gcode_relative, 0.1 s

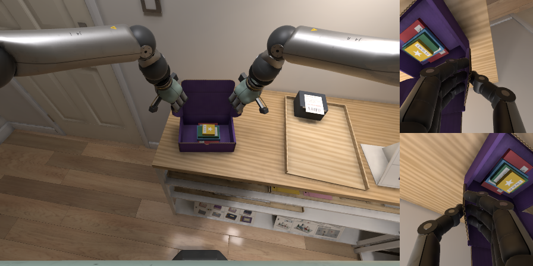R 668 -152 976, 32 13 -94, -53 85 -7, 0, tips 0 -9 145, 23 6 146, 0 6 146, -23 7 146. L 671 92 978, 32 -15 -93, 56 82 7, 0, tips 0 10 145, 23 -4 146, 0 -5 147, -23 -7 146. Base. Head 0 53. Camera 131 0 1507, 60 0 -80, 0 -100 0

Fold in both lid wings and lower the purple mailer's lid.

T1 G91 G1 X-2.4 Y1.7 Z-0.4 A0.4 B-0.2 C-3.9 S0.0
T2 G91 G1 X-1.7 Y-2.6 Z-0.7 A-0.7 B-0.2 C4.0 S0.0
